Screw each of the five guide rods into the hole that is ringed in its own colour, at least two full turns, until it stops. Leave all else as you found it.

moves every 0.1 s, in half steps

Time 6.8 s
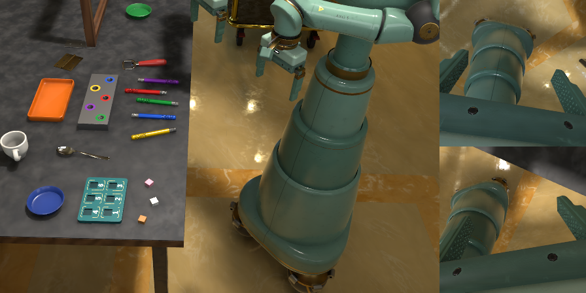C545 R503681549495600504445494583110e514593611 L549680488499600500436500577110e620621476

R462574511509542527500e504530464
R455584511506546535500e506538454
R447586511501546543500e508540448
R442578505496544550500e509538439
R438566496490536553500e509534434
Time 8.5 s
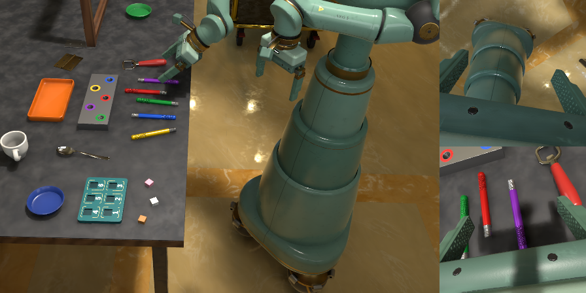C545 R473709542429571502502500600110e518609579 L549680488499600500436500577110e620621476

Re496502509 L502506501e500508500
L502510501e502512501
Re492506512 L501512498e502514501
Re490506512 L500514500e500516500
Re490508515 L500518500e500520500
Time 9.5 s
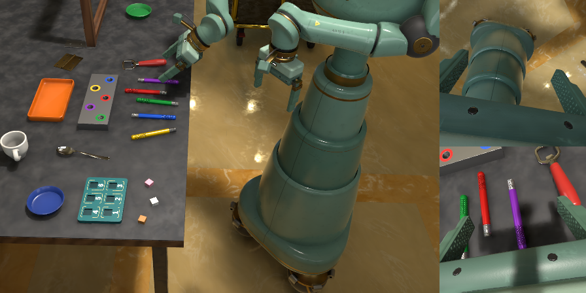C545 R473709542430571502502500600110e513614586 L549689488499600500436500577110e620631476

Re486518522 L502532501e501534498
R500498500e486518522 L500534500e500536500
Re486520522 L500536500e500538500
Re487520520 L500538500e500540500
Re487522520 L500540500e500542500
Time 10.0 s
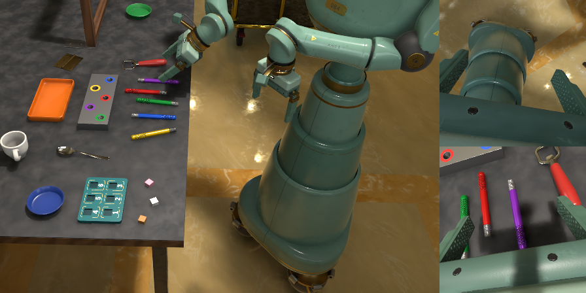C545 R473709542430571502502500600110e510619592 L549699488499600500436500577110e620641476

Re487522520 L500542500e500544500
Re489524521 L502542501e501544498
Re490524520 L503544499e501544498
Re489524517 L501544498e501544498
Re489522517 L500546500e498544499
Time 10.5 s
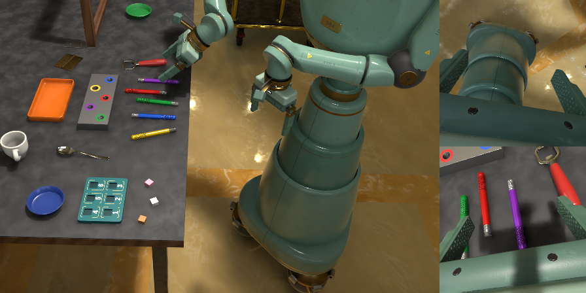C545 R473709542430571502502500600110e507625598 L549711488499600500436500577110e621653475

Re489522517 L500546500e498542499
Re490522515 L500546500e499542497
Re490522515 L502544501e499542497
Re491522513 L502542501e501542498
Re491522513 L500540500e500542500
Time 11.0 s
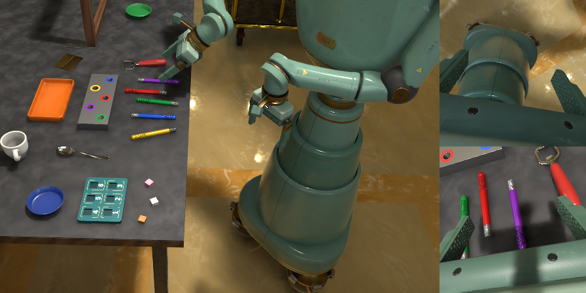C545 R473709542430571501502500600110e504631602 L549723489499600500436500577110e620664475

Re491522513 L500540500e500542500
Re490522512 L500538500e500542500
Re491522511 L500538500e501544498
Re491524511 L501540498e499544497
Re491524511 L500542500e499544497
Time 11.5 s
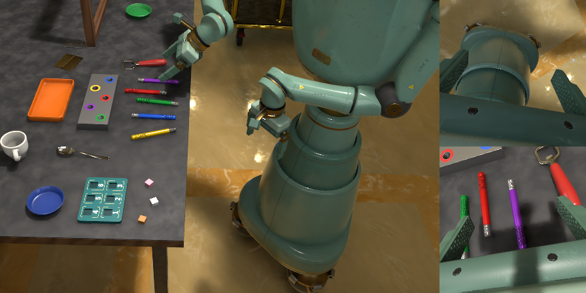C545 R473709542430571501502500600110e501637605 L549734488499600500436500577110e620676474

Re491522511 L500542500e500544500
R499500502e492522509 L502542501e501544498
Re492522509 L502540501e499544497
Re490522508 L500536500e498544499
R500500500e491524506 L501534498e500544500
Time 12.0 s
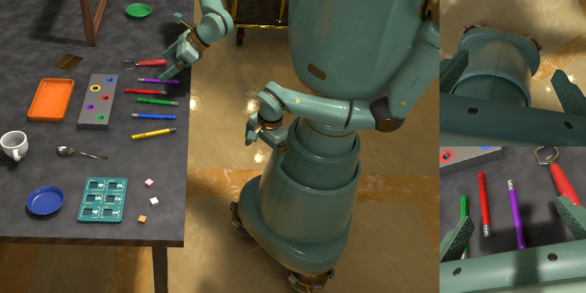C545 R473709542430571501502500600110e499643607 L549745489499600500436500577110e620688474

Re491524506 L501534498e500544500
Re491522506 L500532500e500542500
R500500500e492518505 L500528500e500536500
Re493514503 L500526500e500528500
Re494512501 L500524500e498524499
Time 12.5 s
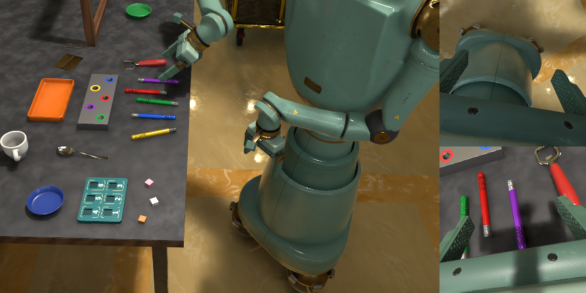C545 R473709542430571501502500600110e497648609 L549754488499600500436500577110e620698474

Re494512501 L502522501e498522499
R500502500e496512502 L500518500e500520500
Re496510502 L500516500e500518500
L500512500e499514497
L502510501e499512497
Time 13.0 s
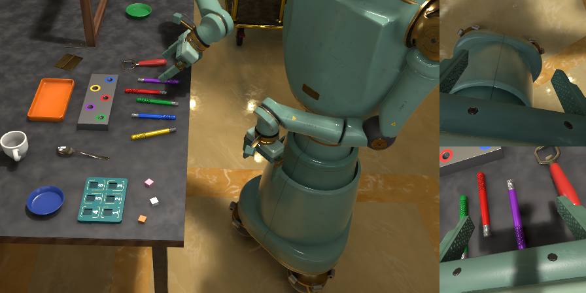C545 R473709542430571502502500600110e496651609 L549758488499600500436500577110e620703474

L502508501e500508500
hold
hold
L500500500
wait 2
R502506501500500500460
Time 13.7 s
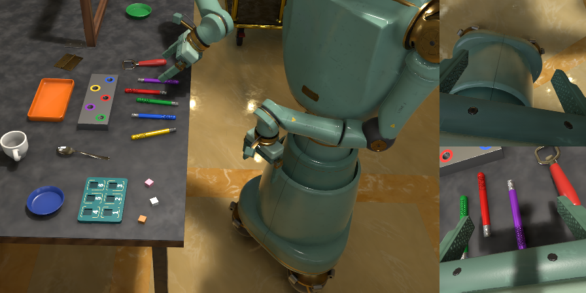C545 R473709542430571502502500600110e495652609 L549759488499600500436500577110e620704474

R502516501500500500460
R501532498501500503460
R501544498501500503460
R503546499502500501460
R502538501500500500500
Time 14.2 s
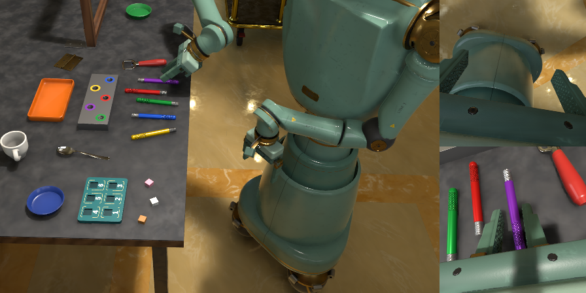C545 R473718542429570502503499600025e496657607 L549759488499600500436500577110e620704474

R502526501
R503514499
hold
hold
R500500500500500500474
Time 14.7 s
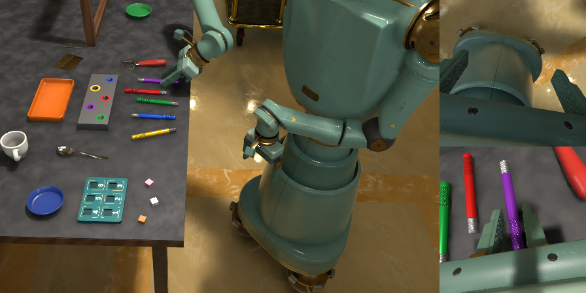C545 R473722542429570502503500600025e497658607 L549759489499600500436500577110e620704474

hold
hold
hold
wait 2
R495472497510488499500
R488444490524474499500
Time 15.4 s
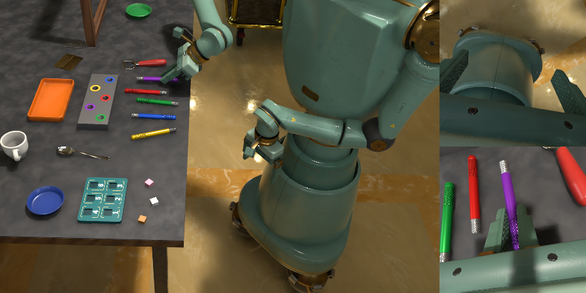C545 R472718542429570501496494600013e497657607 L549759488499600500436500577110e620704474

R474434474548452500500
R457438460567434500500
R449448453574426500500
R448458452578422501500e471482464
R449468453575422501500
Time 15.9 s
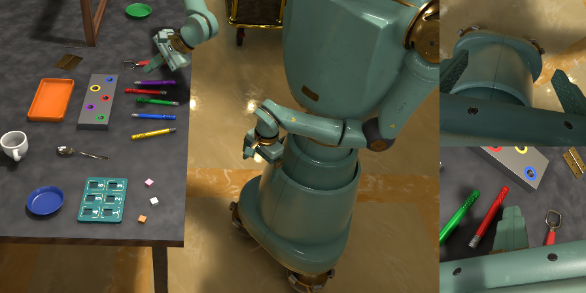C545 R460704531429570501442441557000e490651601 L549759488499600500436500577110e620704474

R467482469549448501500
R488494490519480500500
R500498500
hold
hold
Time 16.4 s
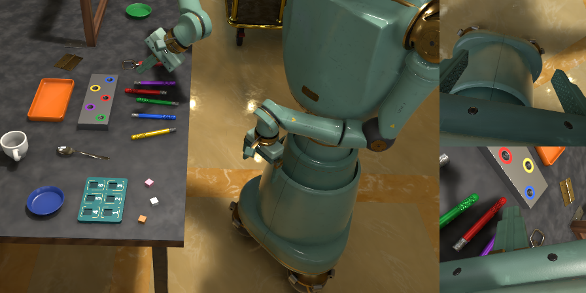C545 R457702528429571500434434538000e488650599 L549759488499600500436500577110e620704474

R514502511481516500526
R530504524462536499500
R539508532444552497500
R540512533433564497500
R539518535428568497500
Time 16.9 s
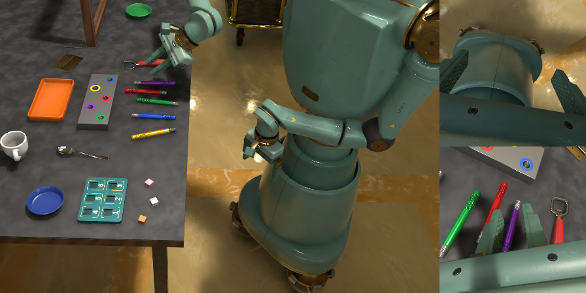C545 R466705535429571498461463584026e492650604 L549759488499600500436500577110e620704474

R537522531428566497500
R529526526443554496500
R518526516461538498500
R508516505479520499500
hold
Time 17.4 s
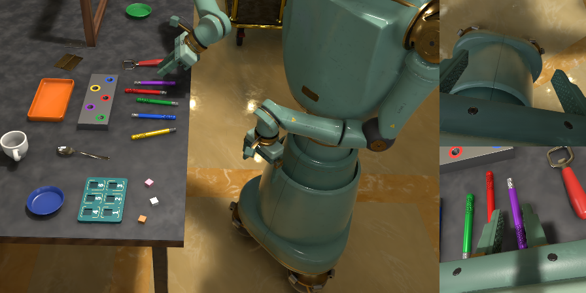C545 R471710539429570497495500600026e495652609 L549759488499600500436500577110e620704474

hold
hold
R500524500
R500548500500498500500
R502550501e501516491
R502538501
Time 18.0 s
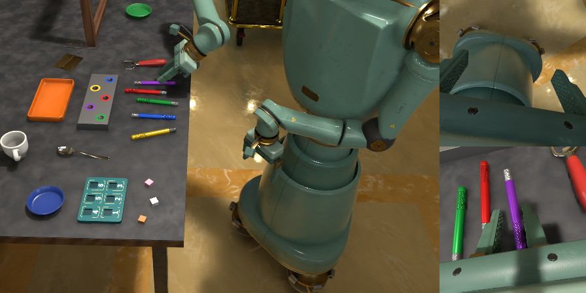C545 R471718539429571496494500600026e496655608 L549759488499600500436500577110e620704474

R500524500
R502514501
hold
hold
R500498500500500500474
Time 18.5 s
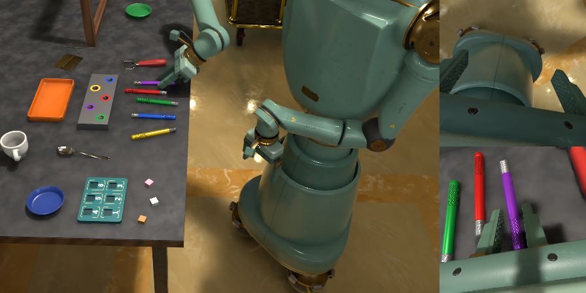C545 R471722540429571496494500600026e496656607 L549759488499600500436500577110e620704474

hold
hold
hold
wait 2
R498472496512488500500
R492444490527474503500
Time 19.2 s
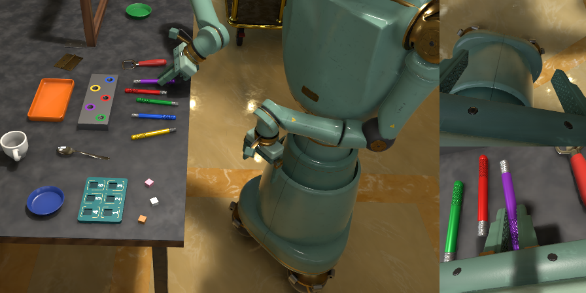C545 R470718539429571496488494599012e496655608 L549759488499600500436500577110e620704474

R475434476547454504500
R459438464566436505500
R452448457575428506500
R451458454577426507500
R451468454577424507500e475488462
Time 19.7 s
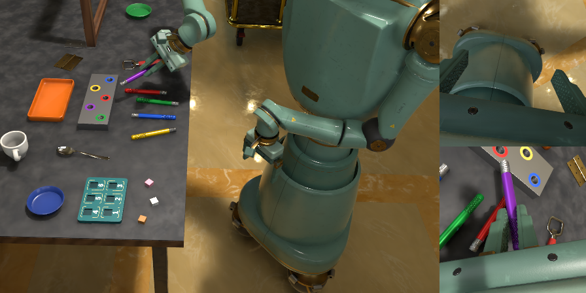C545 R459704529429571497439441553012e490651602 L549759488499600500436500577110e620704474

R452472457577422507500
R452476460577424507500
R452478460577424507500
R452480460578424505500
R452482460578424505500
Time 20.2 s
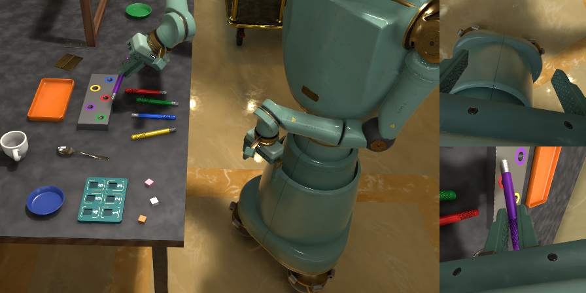C545 R445699518429571498437436456012e484648591 L549759488499600500436500577110e620704474

R450482460575424506500
R445482460575422506500
R440482456575424506500
R438486455573428505500
R448492462557442504500e488482456
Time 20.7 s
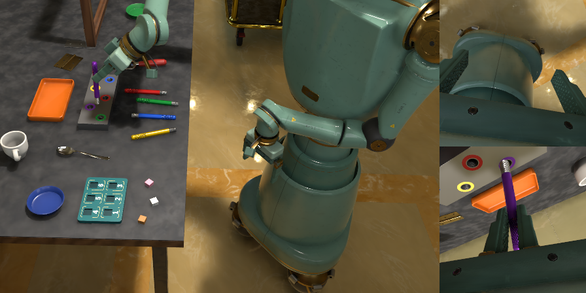C545 R429695507430571498491488401012e480644579 L549760488499600500436500577110e620704474

R461496472538460503500
R481498485519478503500
R496500495
hold
hold
hold
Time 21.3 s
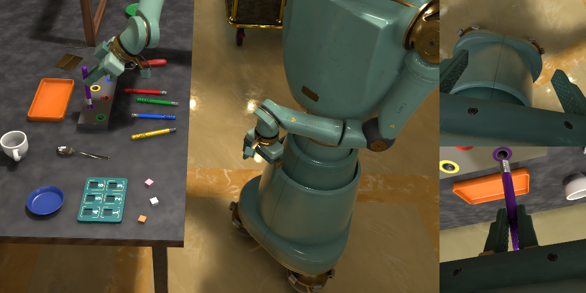C545 R426695504429570497505500400012e479642575 L549759488499600500436500577110e620704474

R499508502501500498500
R499516502
R500514500
R502510501
R502506501
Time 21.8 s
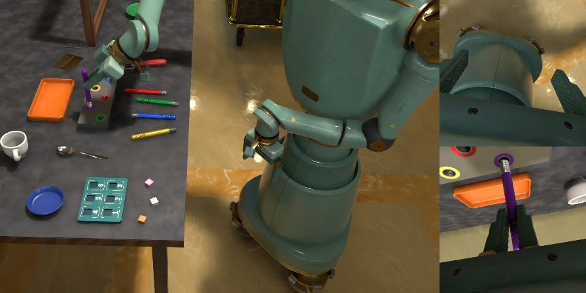C545 R425698504430571497505501400012e479643574 L549759488499600500436500577110e620704474

R500504500
R500504500
R502504501500502500500
R502504501501520498500
R503504499501542498500
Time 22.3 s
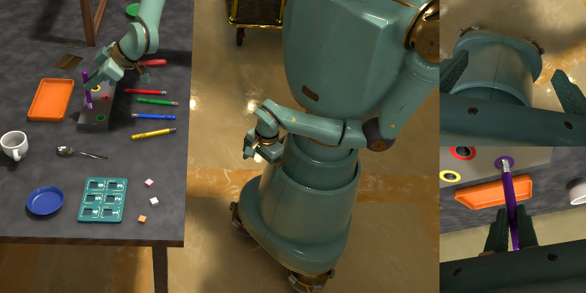C545 R425699504430571501499501400012e479644572 L549759489499600500436500577110e620704474

R503504499501552498500
R501504498500552500500
R503504499498552499500
R503504499498554499500
R501502498498552499500
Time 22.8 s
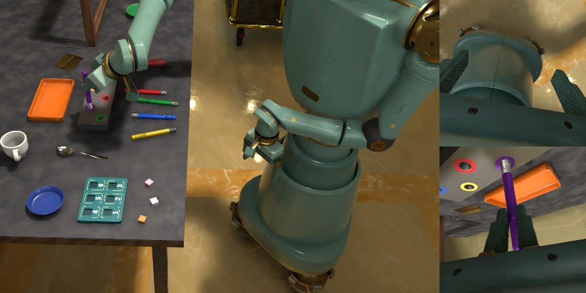C545 R425699504439571535452502412012e480647552 L549760488499600500436500577110e620704474

R501500498497548501500
R503496499497530501500
R503494499
R502492501
hold
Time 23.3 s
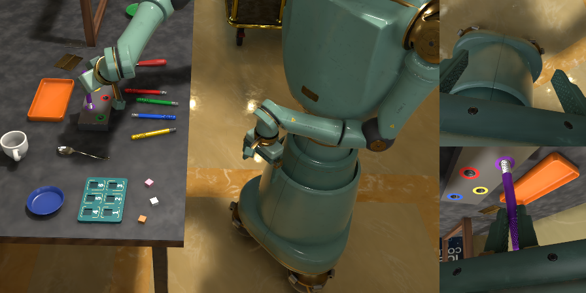C545 R425699504448571547433501425012e482647543 L548760488499600500436500577110e620704474

hold
R503496499
R500498500500502500513
R500500500
hold
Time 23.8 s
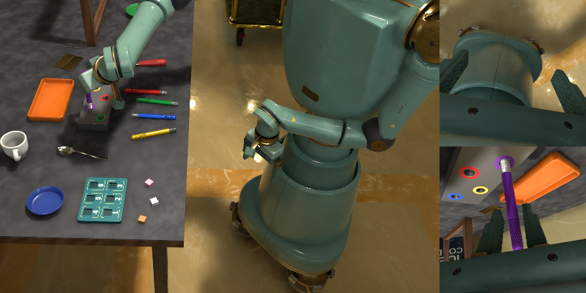C545 R425699504449571548433501426025e482647542 L549759488499600500436500577110e620704474

hold
R502500501498500499500
R502496501489500488500
R502492501477500476500
R500490500465500463500e484476540
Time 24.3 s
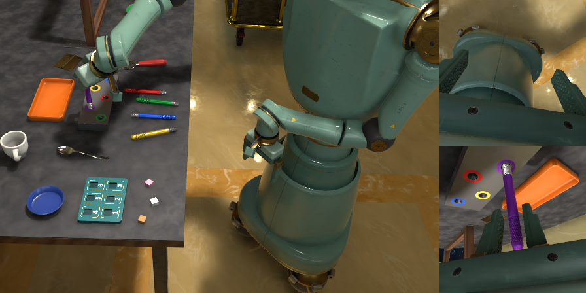C545 R425698504458582539433501426025e481646546 L549759488499600500436500577110e620704474

R500488500458500454500
R500486500454500449500
R502486501455500452500
R502488501463500462500
R502492501475502472500
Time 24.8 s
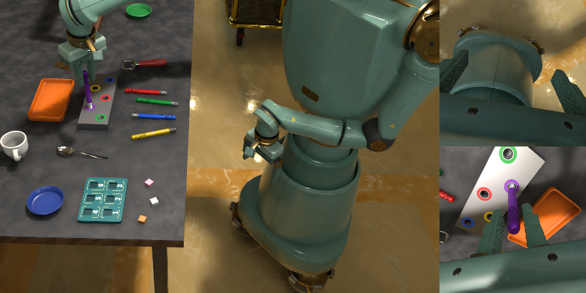C545 R425695504496600503433500426025e479642553 L549759489499600500436500577110e620704474

R500496500488500485500
hold
hold
R502498501
hold
